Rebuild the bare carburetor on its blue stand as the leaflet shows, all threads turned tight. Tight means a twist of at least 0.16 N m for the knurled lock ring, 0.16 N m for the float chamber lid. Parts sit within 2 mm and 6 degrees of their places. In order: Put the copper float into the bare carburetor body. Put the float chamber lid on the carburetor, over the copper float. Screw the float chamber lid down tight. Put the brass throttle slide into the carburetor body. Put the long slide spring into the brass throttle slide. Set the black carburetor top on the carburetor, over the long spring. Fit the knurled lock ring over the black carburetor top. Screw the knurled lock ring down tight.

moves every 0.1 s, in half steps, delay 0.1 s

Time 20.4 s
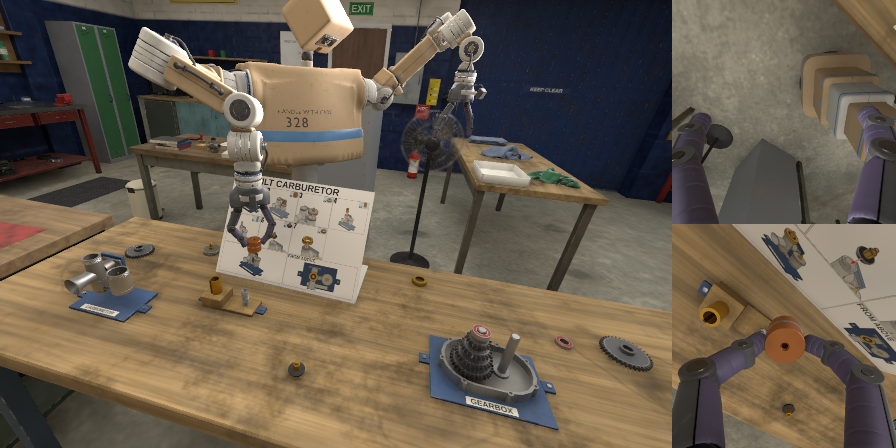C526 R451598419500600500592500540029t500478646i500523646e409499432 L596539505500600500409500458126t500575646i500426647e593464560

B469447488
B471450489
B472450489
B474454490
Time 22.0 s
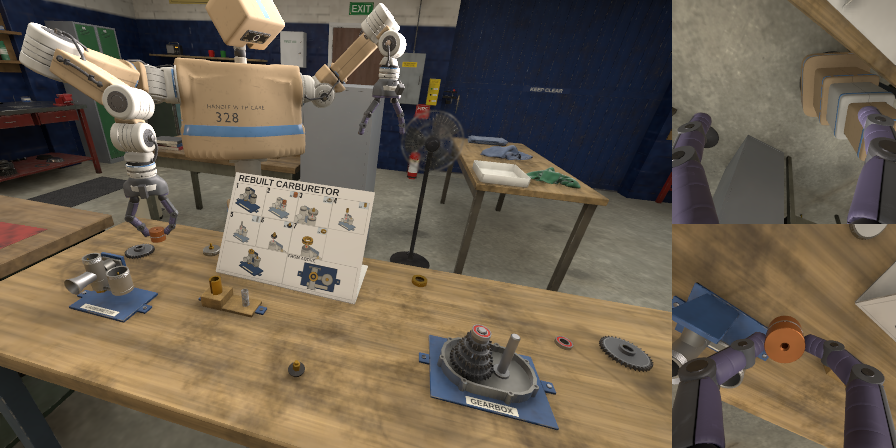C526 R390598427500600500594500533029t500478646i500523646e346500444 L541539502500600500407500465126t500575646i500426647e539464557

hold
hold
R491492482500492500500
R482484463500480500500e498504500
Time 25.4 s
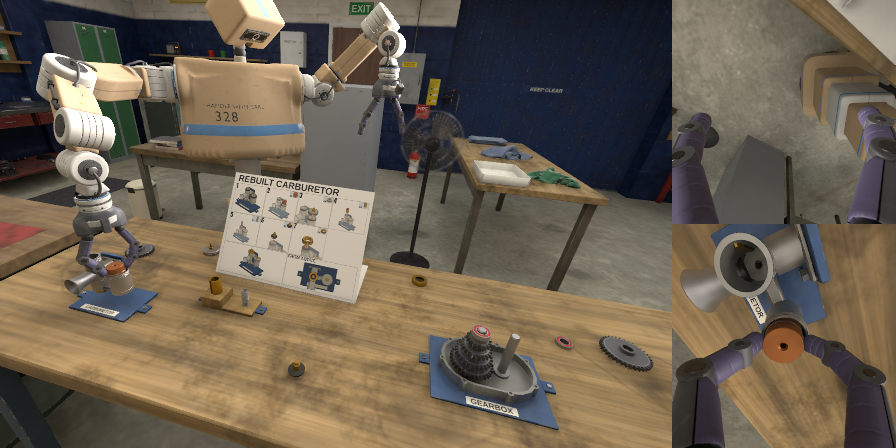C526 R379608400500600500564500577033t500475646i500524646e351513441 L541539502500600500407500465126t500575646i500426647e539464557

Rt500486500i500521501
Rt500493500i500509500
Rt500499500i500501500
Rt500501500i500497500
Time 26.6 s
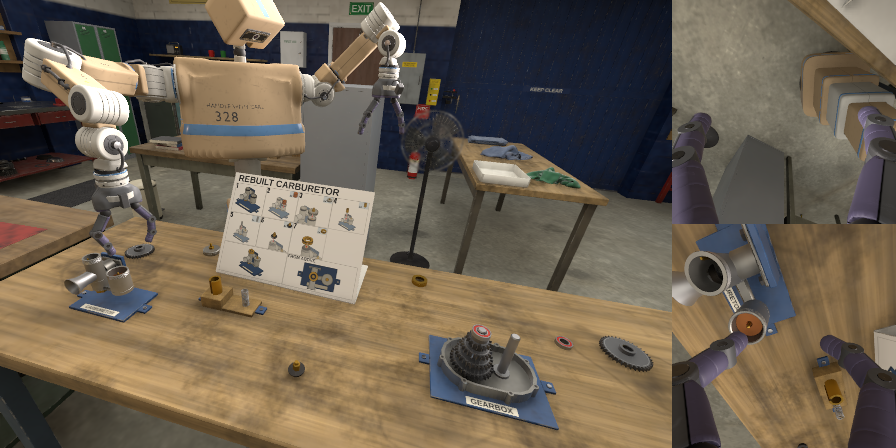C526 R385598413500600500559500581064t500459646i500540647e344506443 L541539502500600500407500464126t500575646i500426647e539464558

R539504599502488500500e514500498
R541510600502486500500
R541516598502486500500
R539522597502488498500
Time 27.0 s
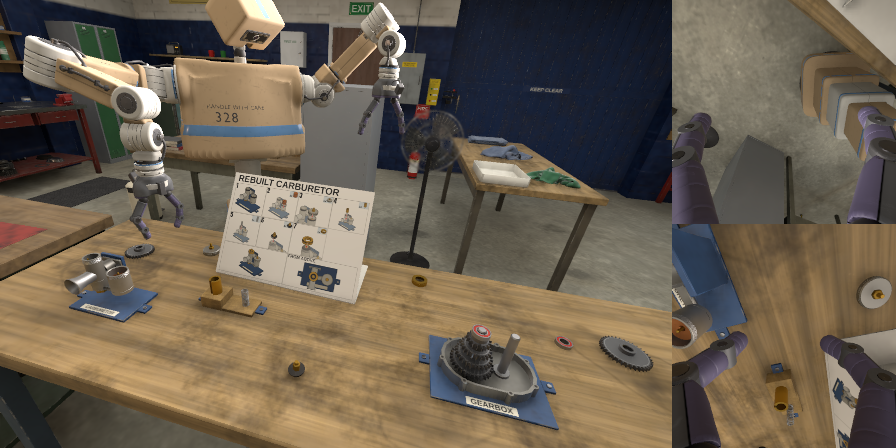C526 R393598434499600499551501586064t500459646i500540647e346505442 L541539502500600500407500465126t500575646i500426647e539464557

R540528595502488498500
R538536593500488498500
R533544586500488500500
R529552575502490500500
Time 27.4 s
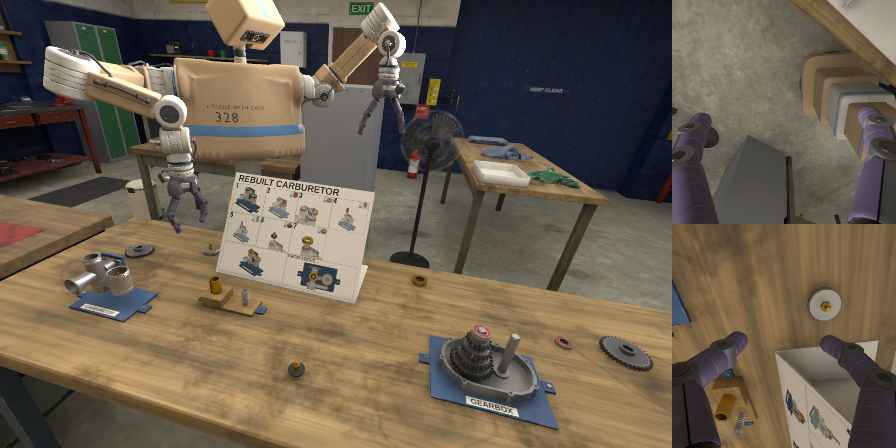C526 R402605453500600499543501590064t500459646i500540647e357510441 L541539502500600500407500465126t500575646i500426647e539464557

R521556556502492498500e554544506
R511558534500494498500e532542505
R502550514
R497538506500498500500
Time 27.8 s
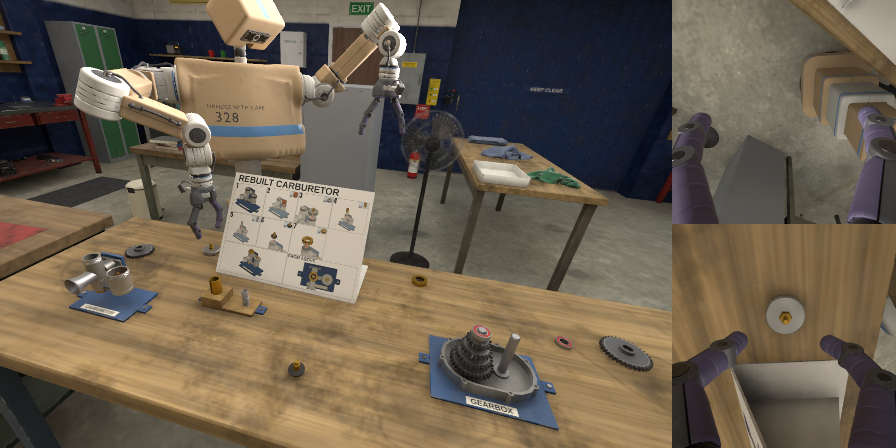C526 R408617466500600500537500593064t500459646i500540647e369520442 L541539502500600500407500464126t500575646i500426647e539464557

R498522502
hold
R498500502
hold
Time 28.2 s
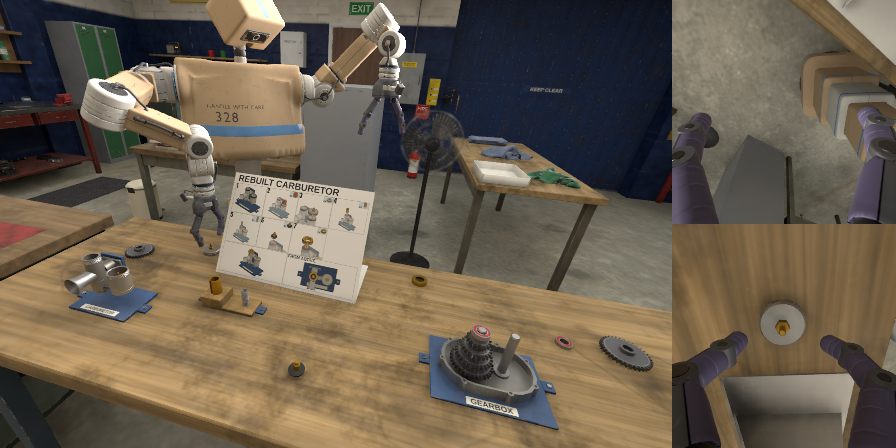C526 R408623466499600500536500593064t500460646i500540647e370525442 L541539502500600500406500465126t500575646i500426647e539464557

hold
hold
R496512499
R496526497500500498500
R494532497
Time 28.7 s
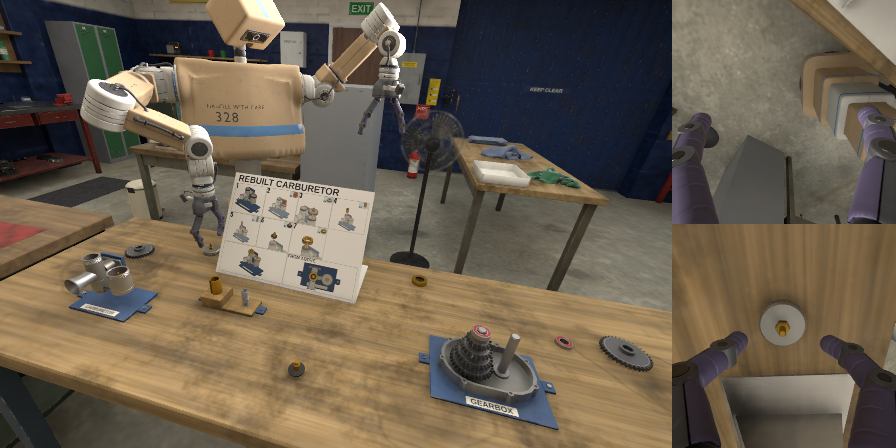C526 R408624466500600500536500593064t500460646i500540647e370526443 L541539502500600500407500465126t500575646i500426647e539464557

R496534501
R498530502
R498520502
R498510502
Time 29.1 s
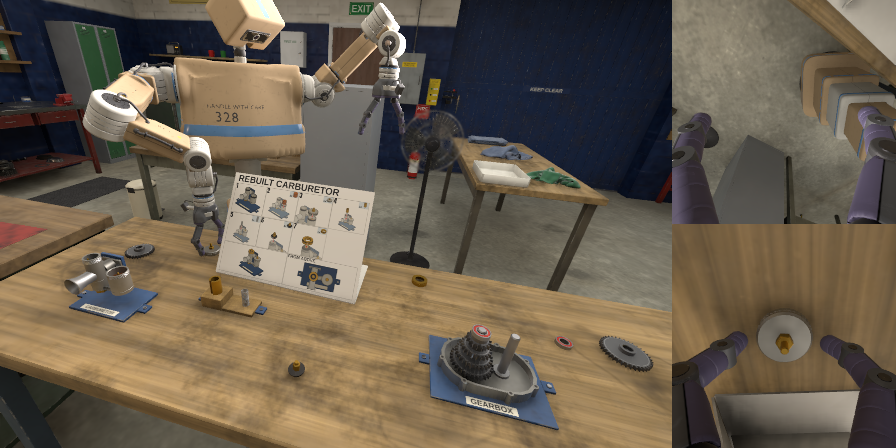C526 R407632466500600500536500593064t500460646i500540647e369531443 L541539502500600500407500465126t500575646i500426647e539464557

hold
hold
Rt500505500i500495500
hold
Rt500505500i500495500
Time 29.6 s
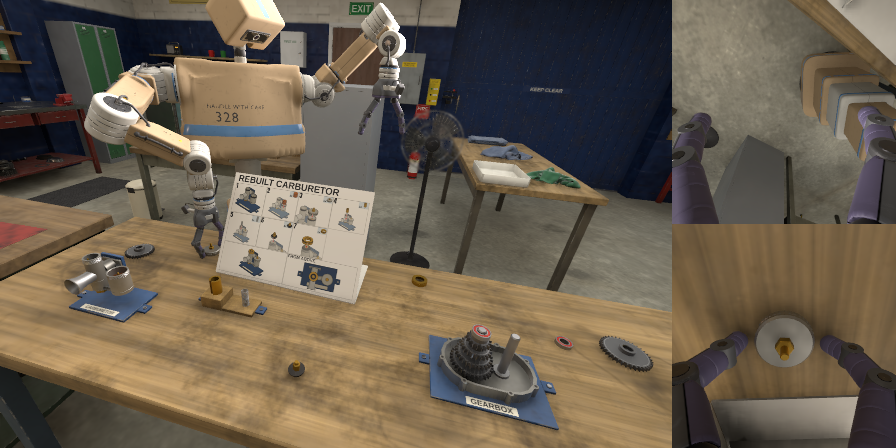C526 R407633466500600500536500593063t500460646i500540647e369532444 L541539502500600500407500465126t500575646i500426647e539464557

Rt500505500i500495500
Rt500505500i500495500
Rt500505500i500495500
Rt500502499
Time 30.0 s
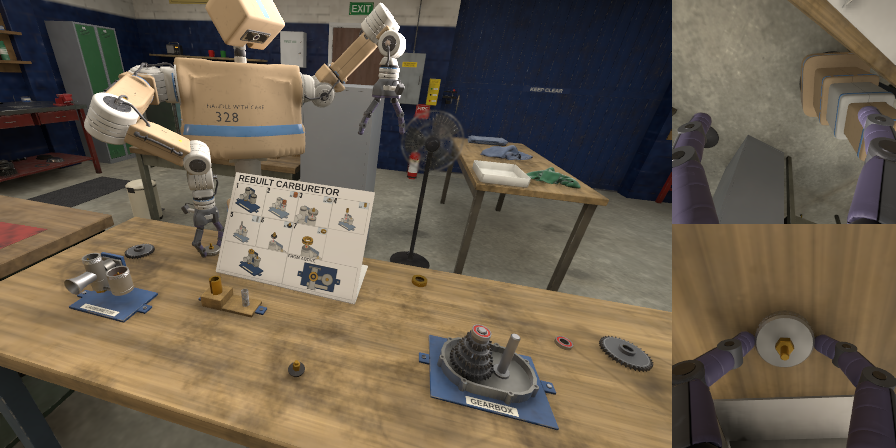C526 R407633466500600500536500593050t500467646i500534647e369532444 L541539502500600500407500465126t500575646i500426647e539464557

Rt500509498i500487497
Rt500515496i500477494
Rt500517496i500475493
R498494502t500518496i500474493
R496476499500498500500
R494454497500494500500
R492434487500484500500t500517495
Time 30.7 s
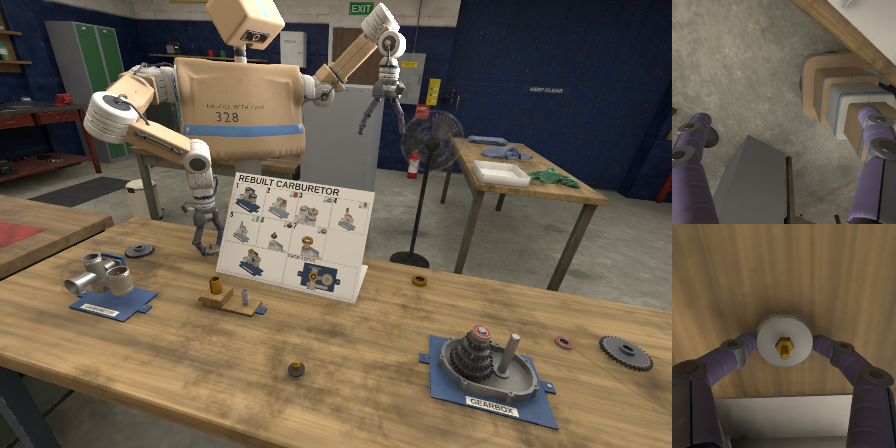C526 R407631466500600500536500593046t500469646i500532646e369531443 L541539502500600500407500465126t500575646i500426647e539464557

R486422472500474500500
R477418452500466500500
R470420436500462500500e446428496
R465428426500458500500e445432501
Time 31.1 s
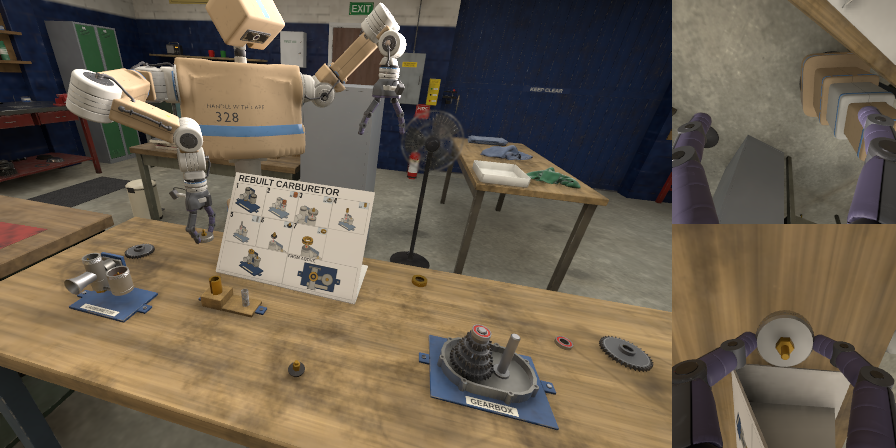C526 R405616459500600500519500598046t500469646i500532646e362518441 L541539502500600500407500465126t500575646i500426647e539464557

R463434417500456500500e442440505
R461442415500454500500e450454508
R459446411500452500500e460462510
R459454411500452500500e472468510
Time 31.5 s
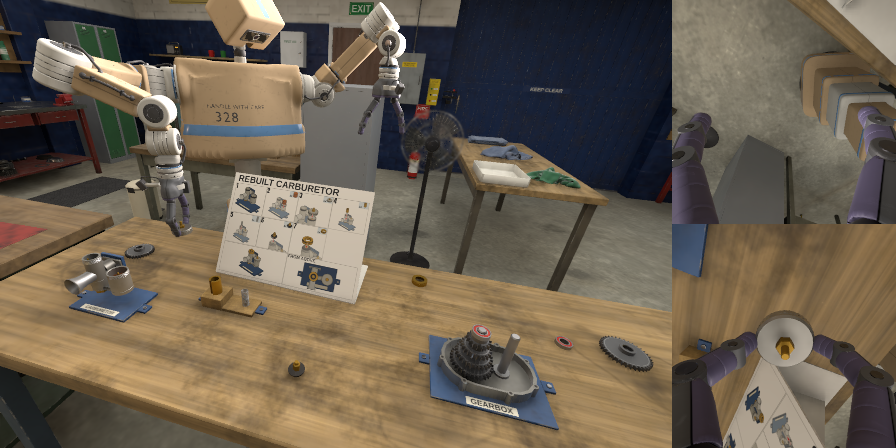C526 R397602442501600500486500599046t500469646i500532646e350505442 L541539502500600500407500464126t500575646i500426647e539464557

R456458404498452500500
R456466404498454500500
R456472404498456502500
R456484404498460502500e523504496
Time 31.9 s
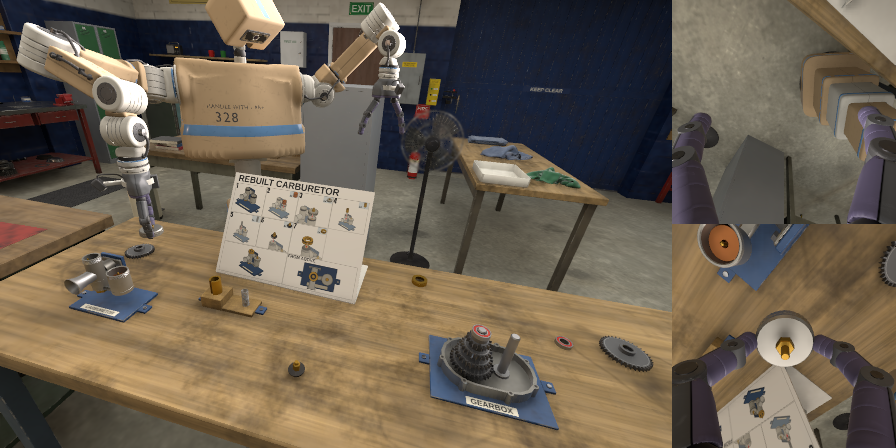C526 R388593421501600501454499589046t500469646i500532647e344499444 L541539502500600500407500465126t500575646i500426647e539464557

R459498411498464502500e532520491
R470522434498472500500e530536489
R482538461498478500500e526540490
R490542484e517536493
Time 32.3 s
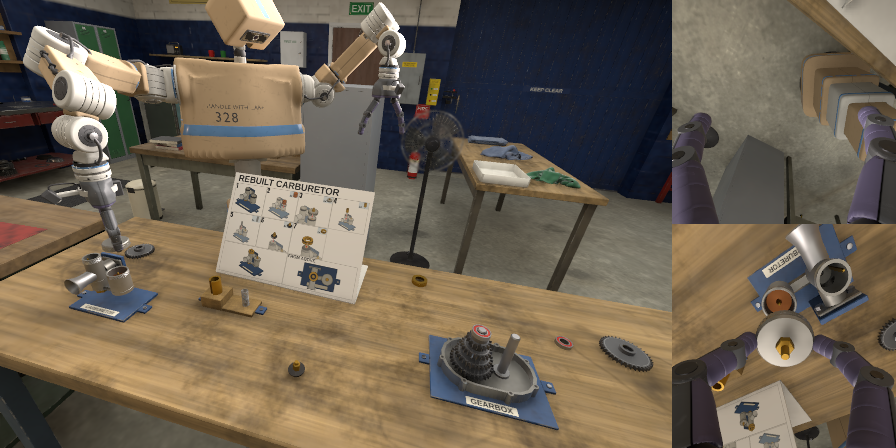C526 R380593402501600501432500574046t500469646i500532647e349502443 L541539502500600500407500465126t500575646i500426647e539464558

R496532497e511534494
R500518502e507520497
Re506508499
hold
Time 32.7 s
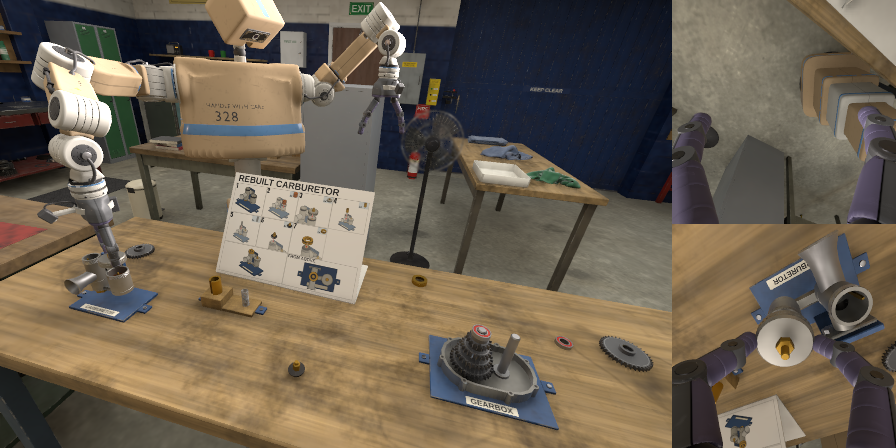C526 R379601399501600501429500570046t500469646i500532647e351508442 L541539502500600500407500465126t500575646i500426647e539464558

hold
hold
R497498504
R499504506
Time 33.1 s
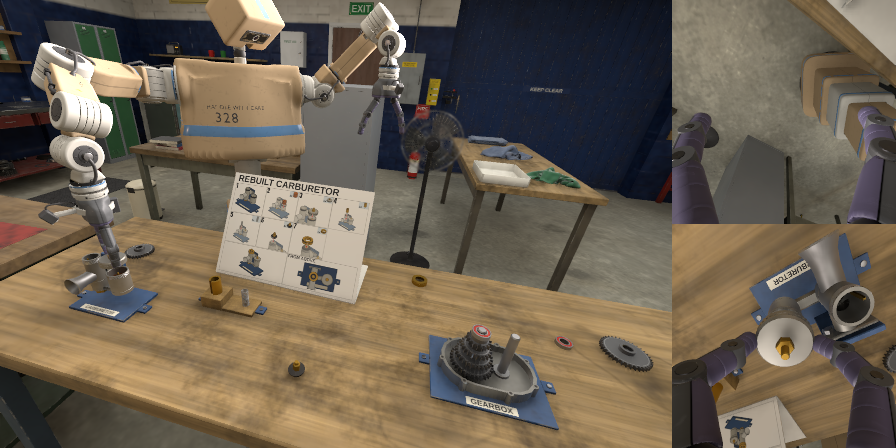C526 R379601400500600500429500570046t500469646i500532646e351508442 L541539502500600500407500465126t500575646i500426647e539464558

R501514508
R501522506
R499526504498498502500
R497524504
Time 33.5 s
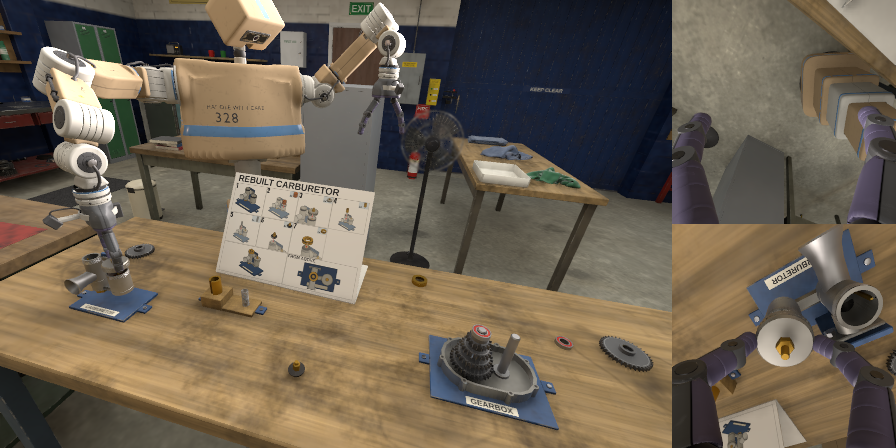C526 R379605400500600500429500570046t500469646i500532646e351510441 L541539502500600500407500465126t500575646i500426647e539464558

R497518504
R498512502
hold
hold
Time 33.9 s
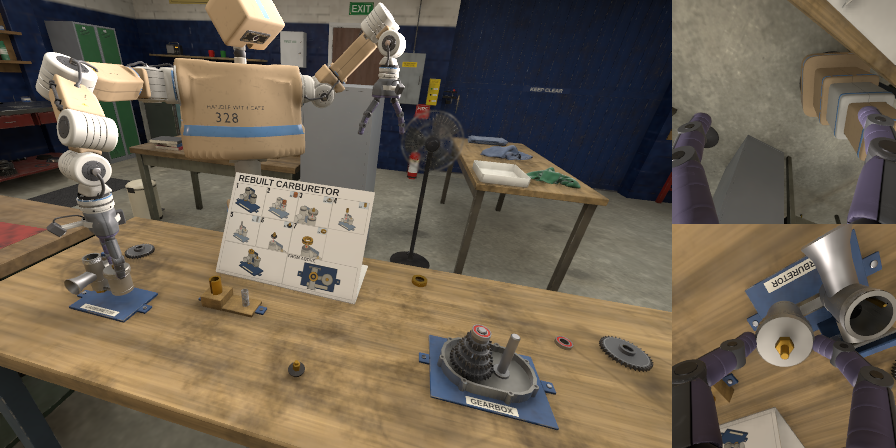C526 R379608400500600500428500570046t500469646i500532646e352513441 L541539502500600500407500465126t500575646i500426647e539464558

R497504504
hold
R497504504500526500500
R497504504500570500500
R497504504500600500500
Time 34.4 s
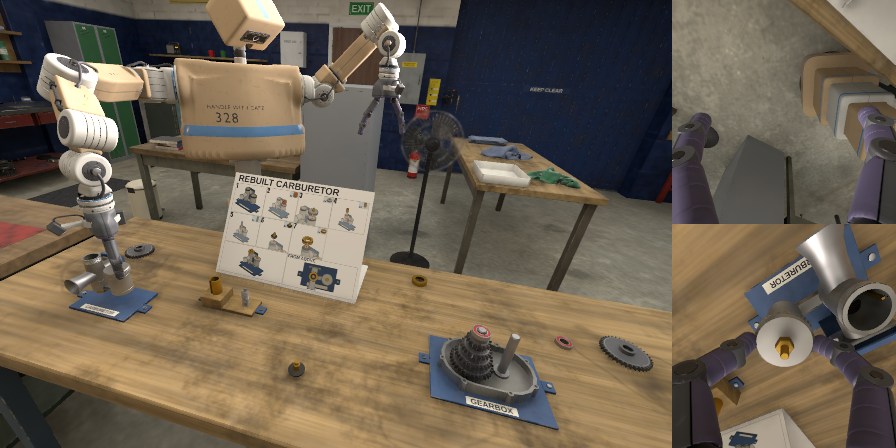C526 R379608400500600499439500579046t500469646i500532646e352513441 L541539502500600500407500465126t500575646i500426647e539464557

R497504504500612500500
R497504504500614498500
R497504504500612498500
R497504504502614500500e512512500
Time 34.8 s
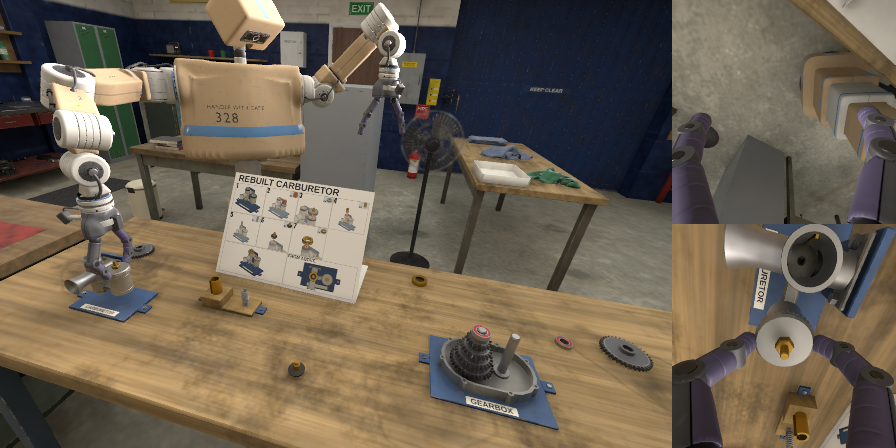C526 R379608400500600500515500599046t500469646i500532646e351517441 L541539502500600500407500465126t500575646i500426647e539464557

R497504504502616500500
R499502504500614500500e506502501
R497504506500612500500
R497504506500588500500e504504501
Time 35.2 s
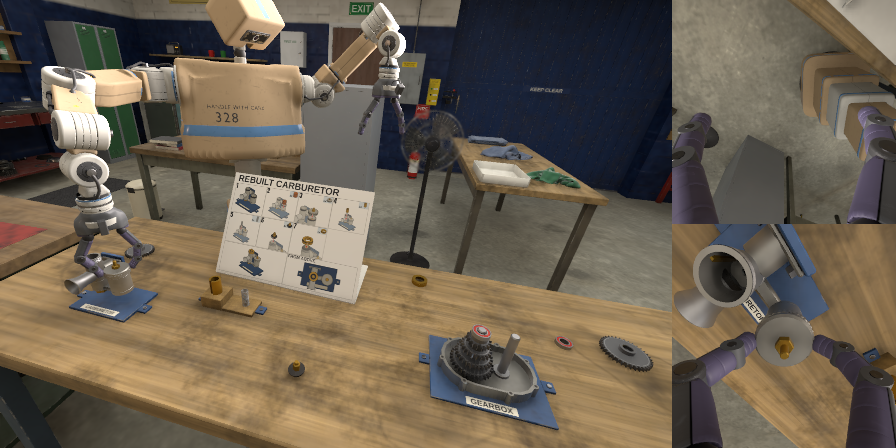C526 R379608400500600500584500555046t500469646i500532646e351519441 L541539502500600500407500465126t500575646i500426647e539464557

R497504504500546500500
R499502504
hold
hold
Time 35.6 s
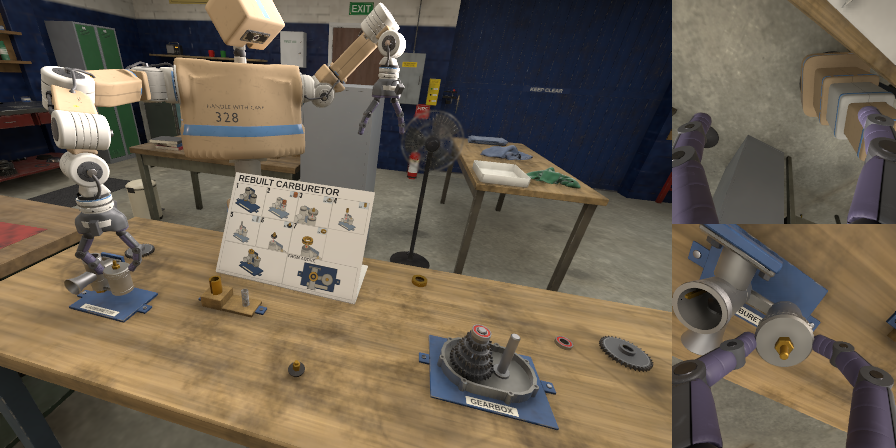C526 R379608400500600500596500527046t500469646i500531646e351519441 L541539502500600500407500465126t500575646i500426647e539464557

Rt500509498i500487497
Rt500500501i500499500
R497500504t500498500i500502500
R497496504502494500500t500497500i500504500
R497492504500466500500
R499486504500434500500
R499484504500418500500t500499500
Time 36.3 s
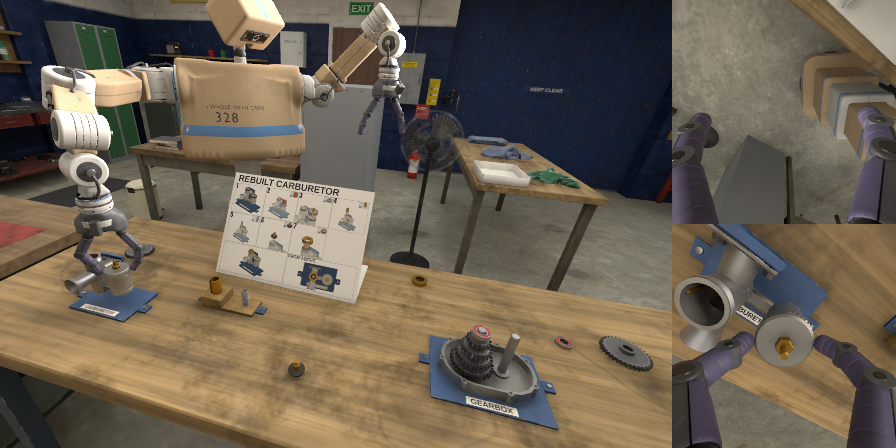C526 R379608400500600500593500537053t500465646i500535646e351518441 L541539502500600500407500465126t500575646i500426647e539464557

R499484504500416500500
R497484504500416500500t500499500
R497486504500422500500
R497490504500450500500
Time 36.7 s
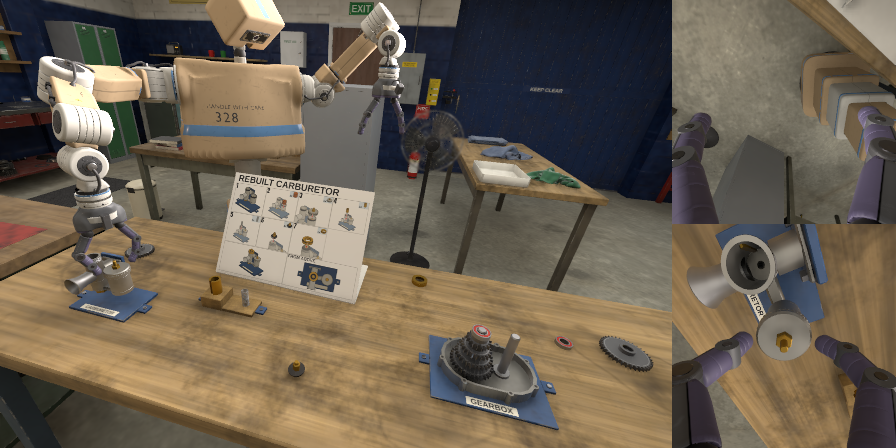C526 R379605400500600500555500584055t500464646i500536646e350514441 L541539502500600500407500465126t500575646i500426647e539464558

hold
R500496502
hold
R500498502500492500500t500505500i500495500
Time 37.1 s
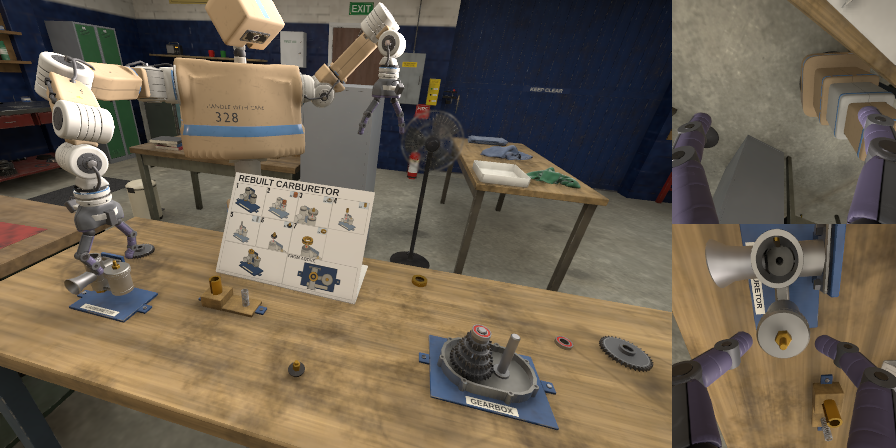C526 R379604400499600500535500594055t500464646i500536646e351512441 L541539502500600500407500465126t500575646i500426647e539464558

R499498504500452500500
R497498504500410498500t500505500
R497498504500388498500t500505500i500495500
R498496502500384500500t500505500i500495500e505498497
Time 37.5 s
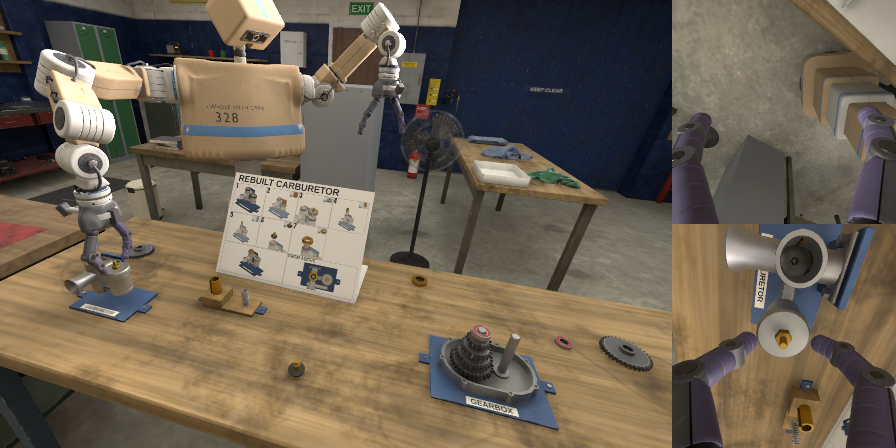C526 R379604400500600500501500600047t500468646i500532646e351511441 L541539502500600500407500465126t500575646i500426647e539464558

R497496504500382500500t500505500
R497498504500382500500t500505500i500496500e504504499
R499498504498382500500t500505500i500496500e502510500
R497498504500384500500t500505500i500496500
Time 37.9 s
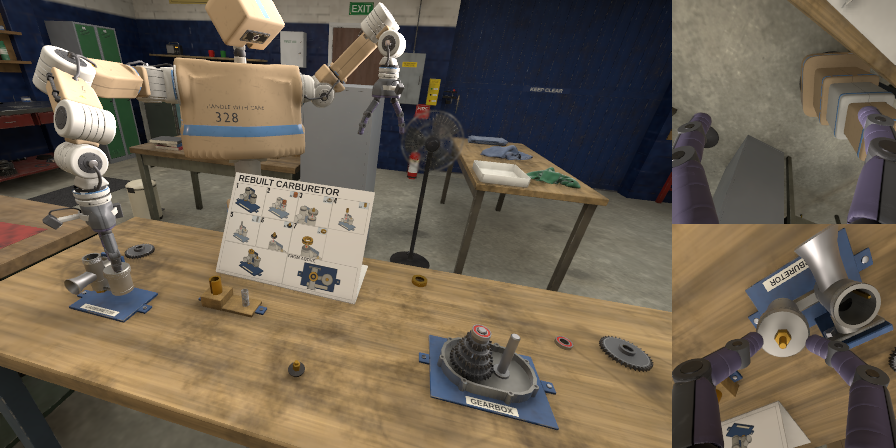C526 R379604400500600500424500565036t500474646i500527646e351510441 L541539502500600500407500465126t500575646i500426647e539464558

R498498502500384500500t500505500i500496500e510498500
R500496502500382500500t500505500i500496500
R499498504500384498500t500505500i500496500
R498496502500392498500t500505500i500496500
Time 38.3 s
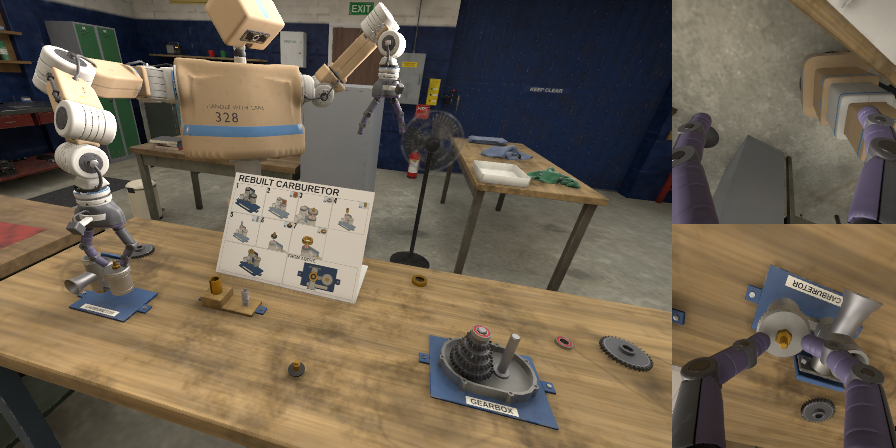C526 R379604400500600500401500483025t500480646i500522646e351509441 L541539502500600500407500465126t500575646i500426647e539464558

R497498504500432500500t500505500i500496500
R500496502498474500500t500505500i500496500
Rt500504500i500496500
R497498504t500505500i500496500
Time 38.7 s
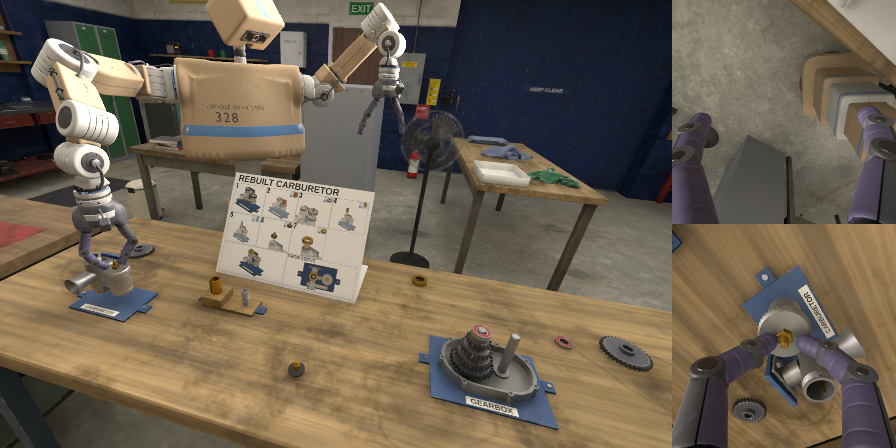C526 R379604400500600500423500436015t500487646i500518646e352507442 L541539502500600500407500465126t500575646i500426647e539464558

Rt500504500i500496500
Rt500500499i500501500
Rt500504498i500493498
hold
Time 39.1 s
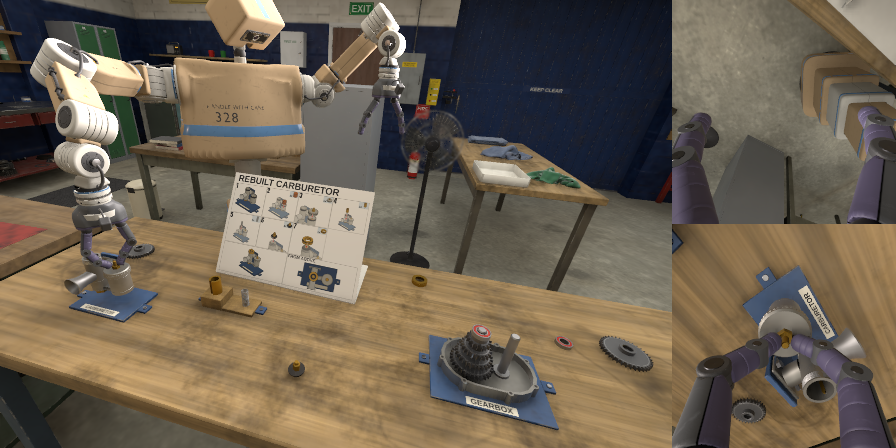C526 R379604400500600499423500436007t500490646i500514646e352506442 L541539502500600500407500465126t500575646i500426647e539464558

Rt500506498i500493497
R498498502500508500500t500507498i500493498
R498498502500548500500t500508497i500492497
R498498502500594500500t500508497i500491497
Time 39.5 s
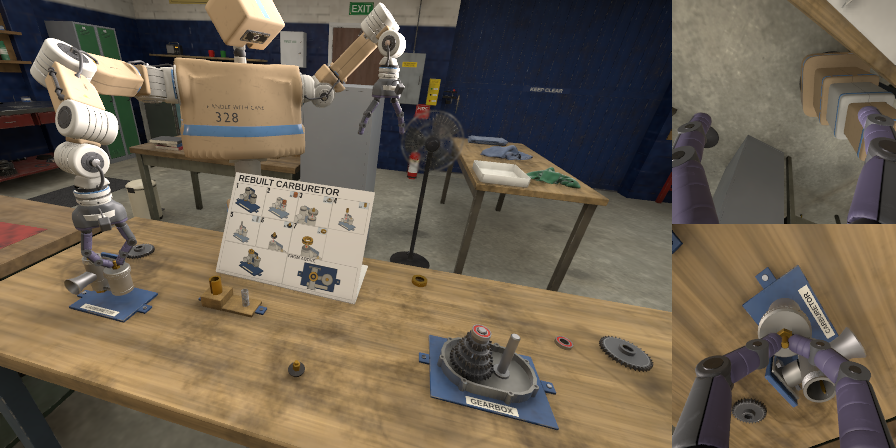C526 R379604400500600500422500438003t500491645i500511645e352507442 L541539502500600500407500465126t500575646i500426647e539464558

R498498502500614500500t500509496i500489496
R497498504500618500500t500510496i500488495
R497498504500620500500t500511495i500487494
R497500504500620500500t500512494i500485493
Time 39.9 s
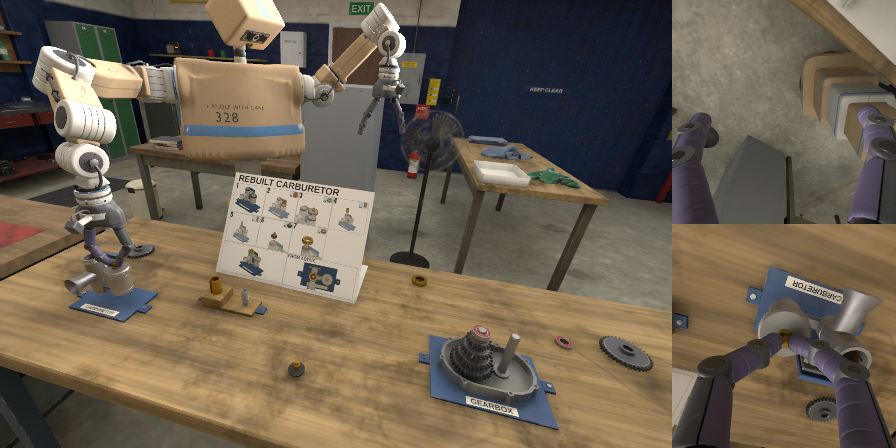C526 R379604400500600500400500509003t500491646i500511645e350511441 L541539502500600500407500465126t500575646i500426647e539464558

R497500504500618500500
R497498504500620500500t500514493i500483492
R497498504500618500500e508510501
R497500504500618500500t500516493i500481491e509502497
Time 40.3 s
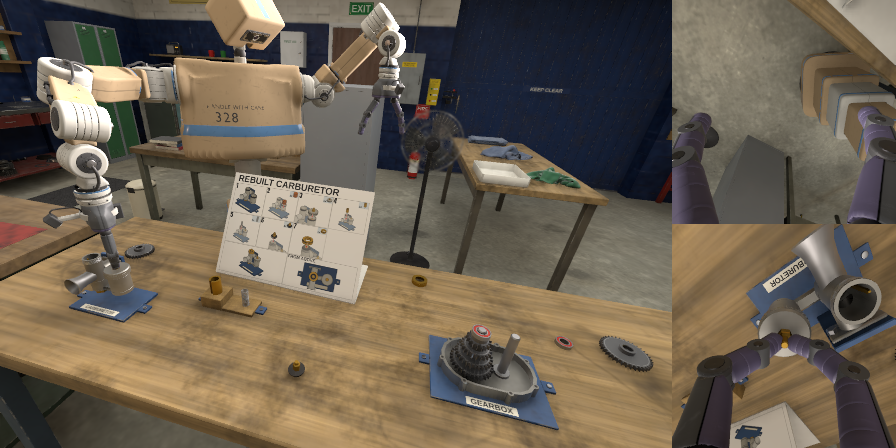C526 R379604400499600500445500583003t500491646i500511645e350515441 L541539502500600500407500464126t500575646i500426647e539464558

R497500504500618500500t500516492i500480490
R497498506500618500500t500517491i500479489e506504499
R497500506500618500500t500518490i500477488e507498497
R497500506500618500500e506500499
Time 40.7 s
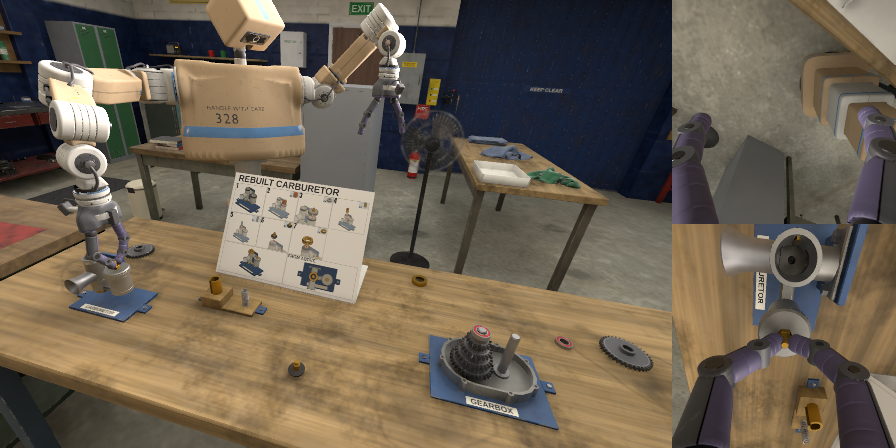C526 R379604400500600500529500596002t500492646i500510645e350515441 L541539502500600500407500464126t500575646i500426647e538464558

R499498506500620500500t500519490i500475487e506504499
R499500504500618500500t500520489i500474486
R499500504500618500500t500521489i500473485e508502499
R499498504500620500500
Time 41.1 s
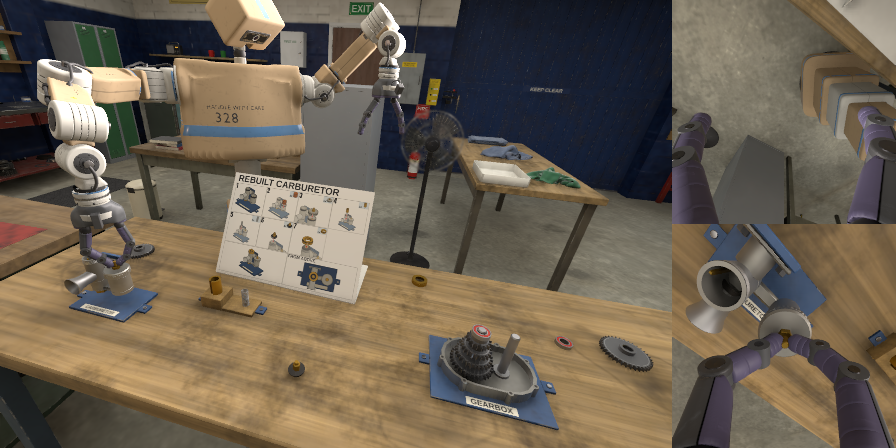C526 R379604400500600500592500539002t500492645i500511645e350516441 L541539502500600500407500465126t500575646i500426647e539464558

R499500504500620502500e511500498
R499500504500620500500e506498501
R499500504500616500500e506498499
R500500502500618500500
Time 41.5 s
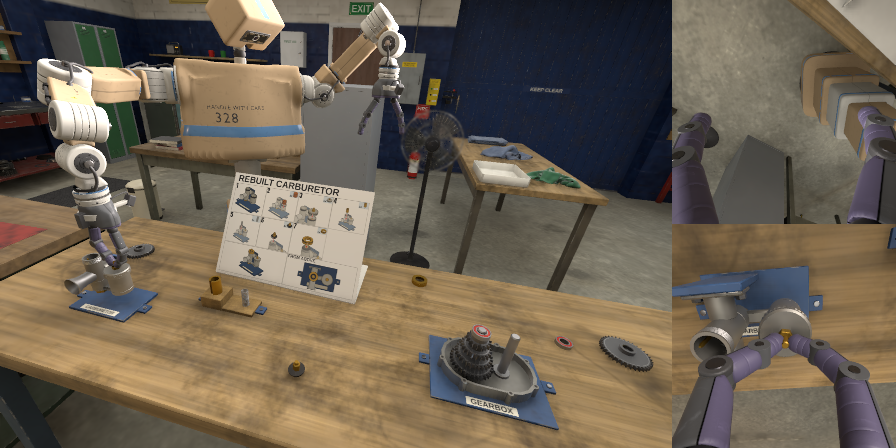C526 R379604400500600500588500453002t500492645i500511646e349515441 L541539502500600500407500465126t500575646i500426647e539464557

R500500502500618500500e509506497
R500500502500618500500e508498499
R500500502500616500500
R500498502500610500500
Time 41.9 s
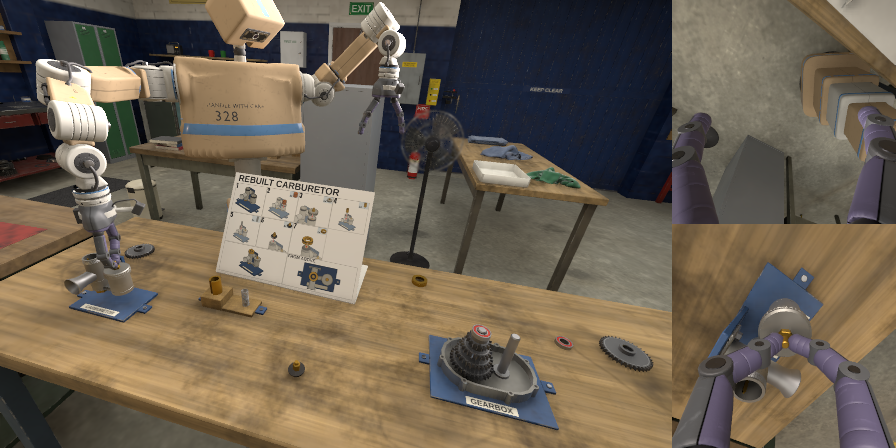C526 R379604400501600500521500402002t500492646i500511645e349515441 L541539502500600500407500464126t500575646i500426647e539464557

R498500502502570500500
R498500502502526500500
hold
hold
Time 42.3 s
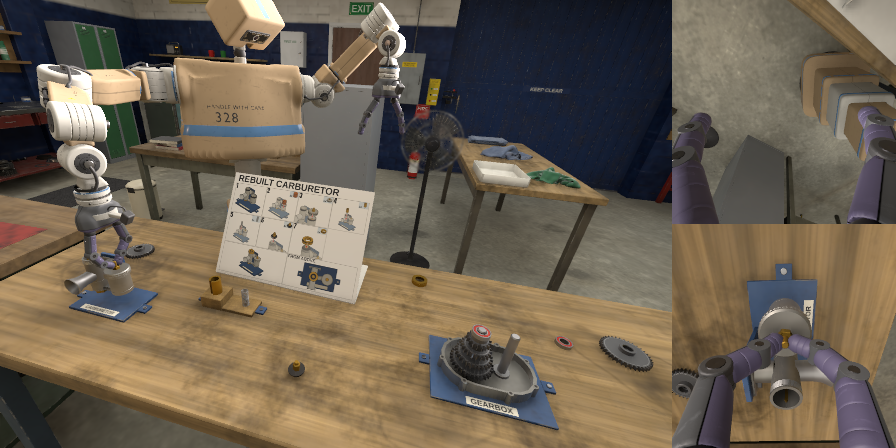C526 R379604400500600500468500405002t500492646i500511646e349517441 L541539502500600500407500465126t500575646i500426647e539464557

Rt500516492i500479489
R498498502500496500500t500505498i500492497
R498498502500494500500t500499500i500501500
R498500502500488500500t500497500i500503500
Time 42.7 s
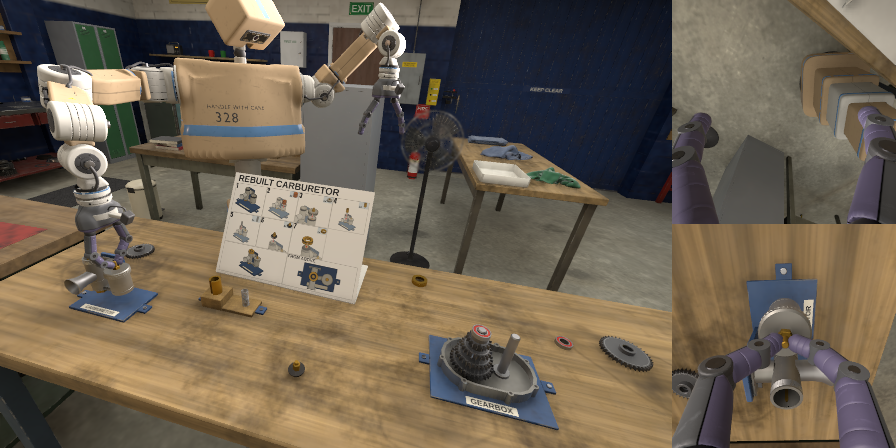C526 R379604400500600500469500405003t500491646i500511646e349517441 L541539502500600500407500465126t500575646i500426647e539464557

R498500502500466498500t500495499i500506500
R498498502500442498500t500496500
R498498502500416500500i500502500e511482498
R499496504500398500500t500497500
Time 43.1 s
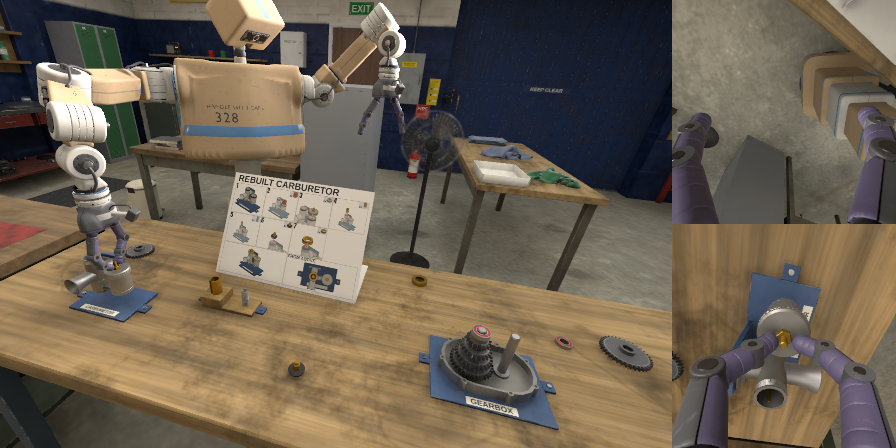C526 R379605400500600500500500400012t500487646i500516646e349517441 L541539502500600500407500465126t500575646i500426647e539464557

R499494504500390500500t500497500i500500501
R499496504500390500500
R499498504500388500500
R497498504500388498500
